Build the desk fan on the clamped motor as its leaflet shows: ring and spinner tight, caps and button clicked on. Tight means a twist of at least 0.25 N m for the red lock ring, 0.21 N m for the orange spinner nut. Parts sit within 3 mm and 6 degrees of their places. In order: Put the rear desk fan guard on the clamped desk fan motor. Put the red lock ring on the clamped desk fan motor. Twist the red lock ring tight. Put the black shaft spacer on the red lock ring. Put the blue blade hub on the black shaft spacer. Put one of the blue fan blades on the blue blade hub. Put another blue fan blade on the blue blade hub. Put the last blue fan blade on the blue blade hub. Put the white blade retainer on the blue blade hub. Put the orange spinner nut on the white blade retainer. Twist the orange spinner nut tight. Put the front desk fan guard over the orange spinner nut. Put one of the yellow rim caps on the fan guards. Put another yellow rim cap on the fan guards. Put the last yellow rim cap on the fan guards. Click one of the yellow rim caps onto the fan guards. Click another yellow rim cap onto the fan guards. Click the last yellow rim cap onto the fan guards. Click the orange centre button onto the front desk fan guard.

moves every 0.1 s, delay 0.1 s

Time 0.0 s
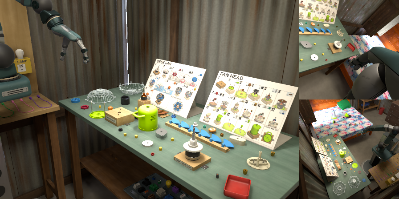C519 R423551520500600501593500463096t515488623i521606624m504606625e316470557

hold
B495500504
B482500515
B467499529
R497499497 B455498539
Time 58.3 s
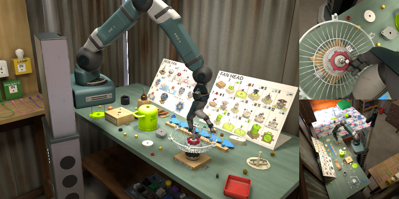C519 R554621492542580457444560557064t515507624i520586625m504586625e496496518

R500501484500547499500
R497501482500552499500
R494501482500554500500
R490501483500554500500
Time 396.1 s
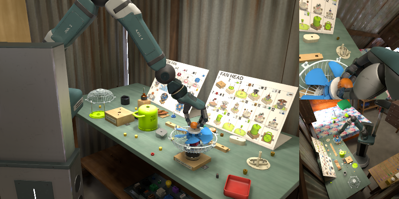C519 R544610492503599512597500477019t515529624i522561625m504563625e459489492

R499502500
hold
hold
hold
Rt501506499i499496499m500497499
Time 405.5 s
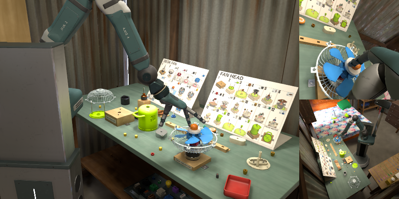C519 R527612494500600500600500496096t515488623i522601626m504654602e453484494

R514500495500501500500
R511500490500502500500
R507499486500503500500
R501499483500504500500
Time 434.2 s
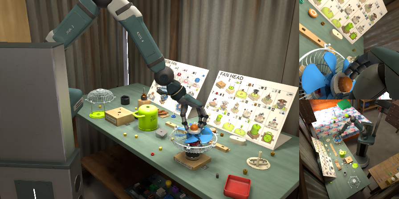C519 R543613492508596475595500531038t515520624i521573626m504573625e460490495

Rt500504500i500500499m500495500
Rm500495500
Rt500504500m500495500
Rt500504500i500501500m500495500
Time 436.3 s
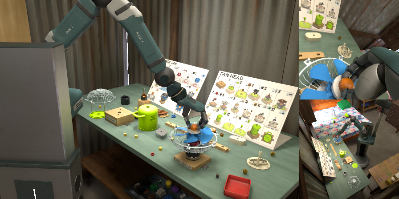C519 R543612492506599516596499472017t507531623i522562624m504564625e460490492

R499501497508510499500
R499501498504506500500
hold
Rt514533486m501486495
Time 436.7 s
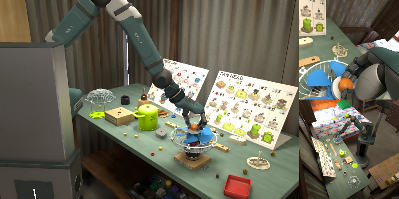C519 R544612492510597522593499463017t507530623i523561624m504564625e460490492

hold
Rt512527491i498490496m501489496
Rt504511498i499496499m500496499
Rt499499500i500501500m499501500
Rt499497499i500503500m499503500
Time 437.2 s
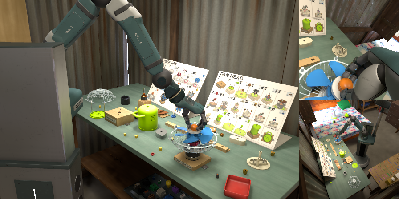C519 R544612492510597522593499463018t508529624i523562624m504564625e460490492

Rt500496499i500505500m500505500
Rt504484500i500517501m500517501
Rt506477501i499528501m501527501
Rt506482501i499519501m501528500
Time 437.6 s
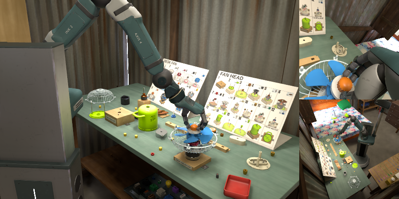C519 R543612491509597522593500462039t509519623i523574625m504572624e460490491

Rt504491501i499507500m500514500
Ri499499500m499500500
Rm500495501
Rt501501500m500495500
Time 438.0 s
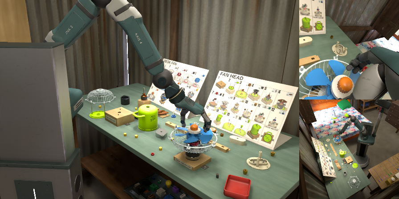C519 R543612491509597522593500462068t514506625i522587625m504591625e460490491

R500500500
Rm500499500
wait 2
R500498500
R500494501
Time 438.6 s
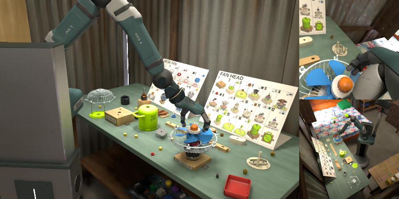C519 R543612491509597522593500462066t515507624i521587625m504588625e460490492

R499488507500498500500
R498483516499496500500
R496483533499492500500
R494488548499489500500
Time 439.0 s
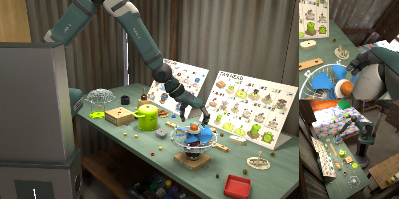C519 R542606499508597522595499469066t515507624i521587625m504588625e456486495

R492492558498486501500
R489495562498485501500
R486496564499484500500
R483497565499484500500
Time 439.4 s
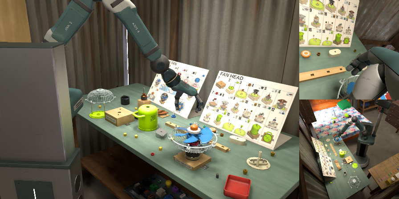C519 R538603524503598520600499490066t515507624i521587625m504588625e453484504

R481498565499484500500
R479498565499484500500
R476498564499484500500
R474499563499484500500
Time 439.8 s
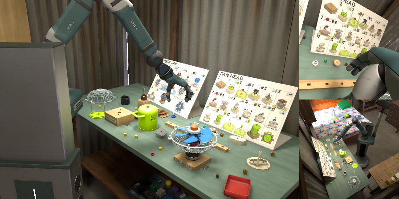C519 R529603550498599517599499514066t515507624i521587625m504588625e449484514

R473500563499484499500
R472501562499484499500
R470502561499484500500
R468503560499485500500
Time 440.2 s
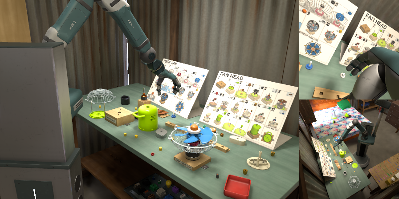C519 R518603576495599514593499537066t515507624i521587625m504588625e446485523

R466503560499485499500
R465503559499484499500
R464503557499485499500
R462504556499485499500
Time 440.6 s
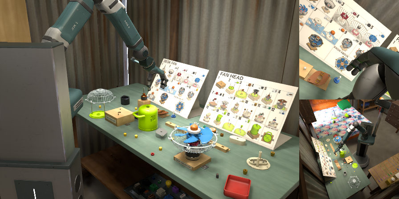C519 R504604600494599510582499558066t515507624i521587625m504588625e443488534

R461504555499485499500
R460504555499486499500
R458505553500486499500
R457505552500486499500
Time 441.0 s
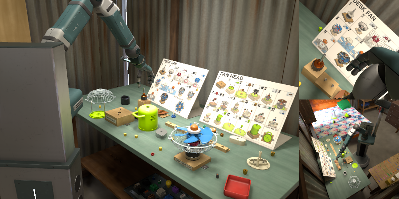C519 R488606623494600507567499574066t515507624i521587625m504588625e438492544

R455505550499486499500
R454505548499487499500
R453506547500487499500
R452506546500487498500
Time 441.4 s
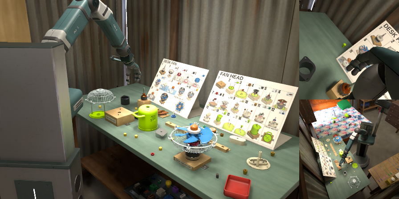C519 R471608641495600504553500585066t515507624i521587625m504588625e433497552

R450507543500487498500
R448507541500488499500
R447507539500488499500
R447508537500488498500
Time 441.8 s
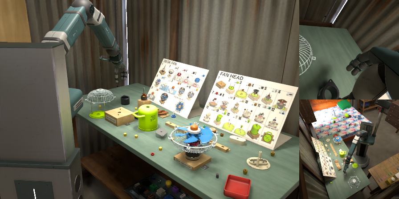C519 R448611662497600501533500594066t515507624i521587625m504588625e423507564

R446509536500488498500
R446510533500488499500
R450510528500490499500
R457510522500491499500
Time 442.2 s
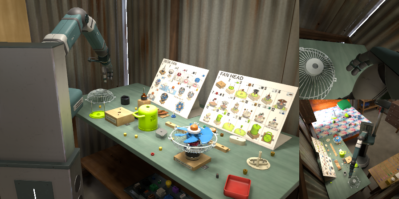C519 R425615676499600500516500599066t515507624i521587625m504588625e414517572

R467508516501493499500
R476507511501495499500
R485505506
R493503503500499500500
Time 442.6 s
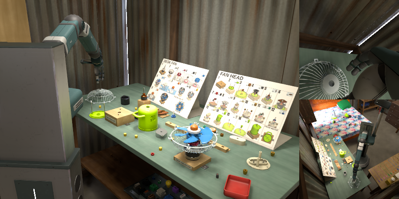C519 R415619681500600500508500600066t515507624i521587625m504588625e410523575

R497501501
hold
hold
hold
R500503502t500502500i500498500m500499500
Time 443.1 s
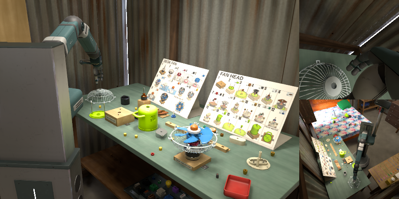C519 R414619682500600500507500600066t515507624i521587625m504588625e410523576

R500508504t501507500i500495500m500497500
R500516507t500503500i500497500m500499500
R500524508t500499500i499500500m500499500
R500526508t500497500i500502500
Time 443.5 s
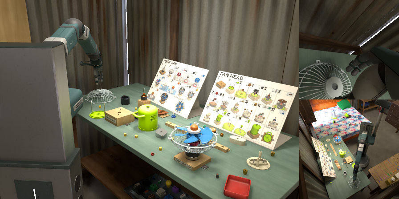C519 R414624684500600500507500600059t515511624i521584625m504586625e410531578

R500525506i500501500
R500520503
R500514501
R500508500
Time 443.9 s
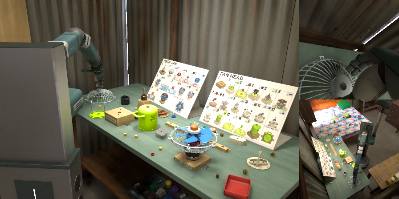C519 R414634686500600500507500600062t515508624i521585625m504586625e410539580

R500503500
hold
hold
Rt500505500i500495500m500495500
hold
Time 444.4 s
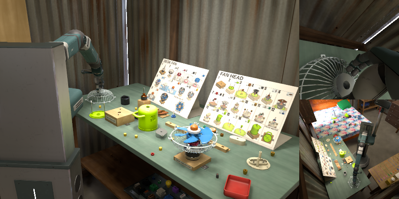C519 R414635686500600500507500600062t515508624i521585625m504586625e410539580

Ri500495500m500495500
Rt500504500i500495500m500495500
Rt500504500i500495500m500495500
Rt500504500i500495500m500495500
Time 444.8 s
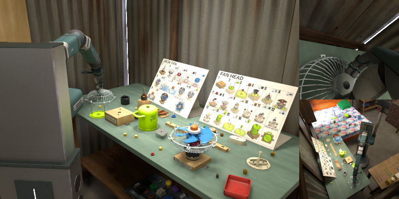C519 R414635686500600500507500600048t515515625i521577625m504579625e410539580

Rt500504500i500495500m500495500
Rt500504500i500495500m500495500
Rt499500500i501500500m500495500
Rt500503500i500498500m500499500
Rt500510498i500495499m500499499
Rt501516497i499491498m500497499
